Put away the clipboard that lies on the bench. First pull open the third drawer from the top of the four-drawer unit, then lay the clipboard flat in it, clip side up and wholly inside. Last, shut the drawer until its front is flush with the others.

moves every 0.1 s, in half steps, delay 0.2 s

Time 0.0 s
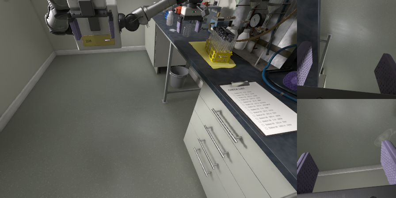C543 R459540365500600500598500517094e411526423 L555558447500600500401500483094e557524528

hold
R500502500
R504508499502500499500
R510518497503500495500
R519532494505502490500e494516487
R525544495508502488500e489524481
R530554495511502485500e489532481
R539562496513504481500e488540476
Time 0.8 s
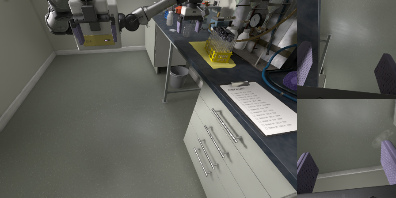C543 R462545364505600503598495516094e410529421 L555558447500600500402500483094e557524528

R543572498516506476500e484546469
R545578501519510473500e480554467
R548584507524512472500
R553584513528514468500
R553584516533520464500
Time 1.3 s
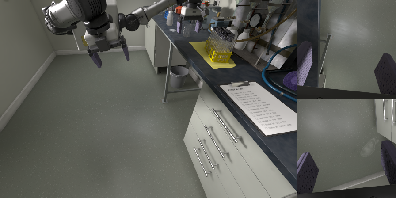C543 R471562364523596515596475510094e407540415 L555558447500600500402500483094e557524528

R551582520538524465500
R548578525544526465500
R543570529548530464500
R533564527554534465500e452604483
R520558517561538467500e451606492
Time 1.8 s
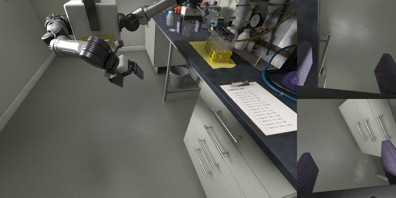C543 R487587370560571538580446474094e398568406 L555558447500600500402500483094e557524528

R506558500568544469500e445610500
R489560481575552471500e436612508
R471564459582560473500e429612516
R452570441586564474500e425610527
R436580434586564477500e426604534
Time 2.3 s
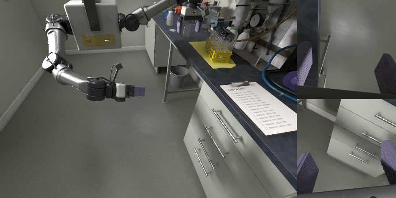C543 R489603370592523533540464416094e382598407 L555558447500600500402500483094e557524528

R423588434585564480500e424596541
R410598437585562480500e425590548
R397608446584560478500e426582555
R388616458581560481500e427574559
R383620471578556484500
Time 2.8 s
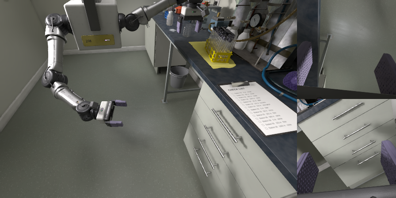C543 R468627352598496478482541411094e361623419 L555558447500600500402500483094e557524528

R381622483572554483500
R382618498566552486500
R384614512562550487500
R389606521555546487500
R397598527549542490500
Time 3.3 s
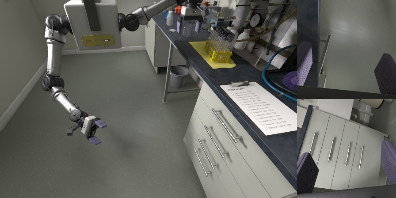C543 R436660348574514434461589476094e343638436 L555558447500600500402500483094e557524528

R408584531543538492500e454516544
R418572533539534493500
R431562533533530496500
R445550531526524496500
R458536525519518497500
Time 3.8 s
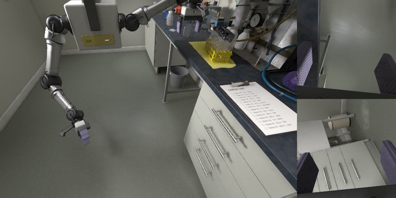C543 R409684356549540423471591529094e331643449 L555558447500600500402500483094e557524528

R470524517513512500500
R484514509506506500500
R494504502
hold
R500500500
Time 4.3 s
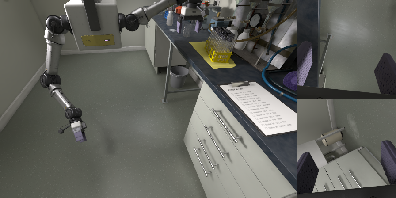C543 R401692361540550423477587544094e328644453 L555558447500600500402500483094e557524528

hold
hold
B502500504
B506500511
B510500519
B515500527
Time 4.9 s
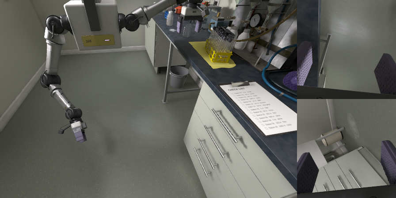C543 R402692361540550423477587544094e328644453 L556558448500600500402500482094e557524528

B519499535
B523498542
B527498549
B532496555
B535494560
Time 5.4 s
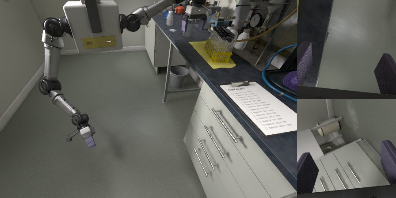C543 R426692349551550430470587540094e340644429 L565558458500600500405500467094e554524538

B539492565
B542489570
B544486574
B545483577
B547479580
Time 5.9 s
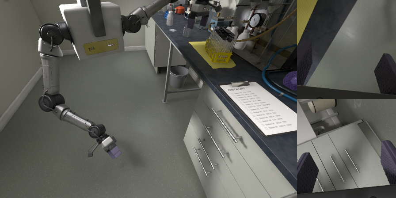C543 R463692336566550443462587532094e359644398 L574558473500600500415500447094e547524548

B547476581
B545473581
B543470581
B541468581
B538466580
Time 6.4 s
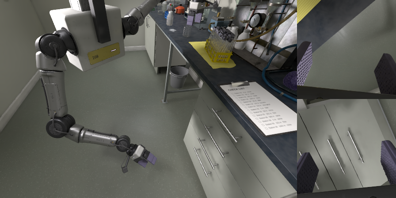C543 R514692328581550469454587518094e399644348 L573558495500600500438500422094e520524556

B534465577
B530465574
B526466570
B522468566
B518470560
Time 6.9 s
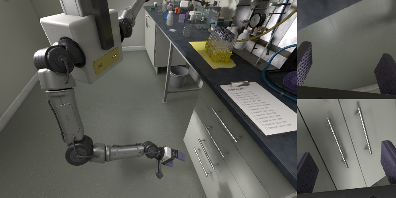C543 R550692333587550493450587503094e433644319 L557558509500600500463500407094e489524553

B515472555
B512475549
B509479542
B507483534
B505486527
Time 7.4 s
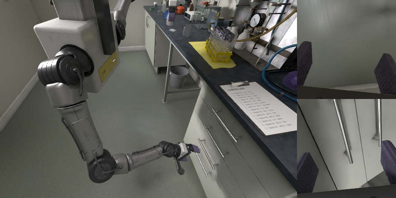C543 R567692341586550510451587494094e454644307 L541558517500600500481500402094e468524547

B503491520
B501497512
hold
hold
hold
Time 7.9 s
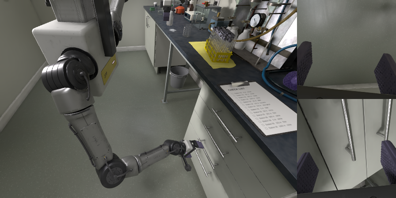C543 R573692347585550517451587490094e464644303 L533558520500600500489500401094e456524544

hold
hold
hold
R515510503500500500460 L502502499494500490466
R533522501500502500460 L503506495488498479500
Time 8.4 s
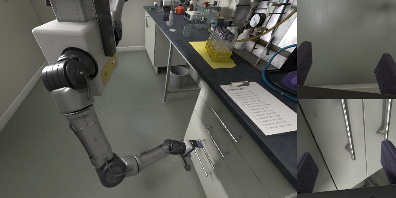C543 R572692347585550517451587490094e464644303 L533558520500600500489500401094e456524544

R551530504500502500460 L504508492485498476500
R559536505500502500500 L504508492485500476500
R555534503 L505508488486500478500
R545528504500502500460 L507510486488498479500
R537524503500502500460 L505512485489498481500
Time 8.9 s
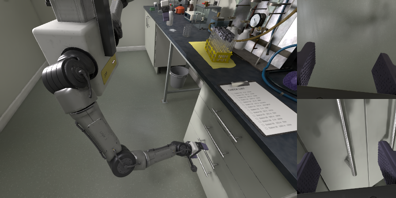C543 R585700348585549516451587491077e476644315 L534560518521597487489489401076e449536549

R532520504500500500460 L507512484489500483500
R531516505498500501460 L510514481490500485500
R525514505498500501460 L512516477490498485500
R514508504500500500460 L511516475492498488500
R503504500 L511516472494500490500
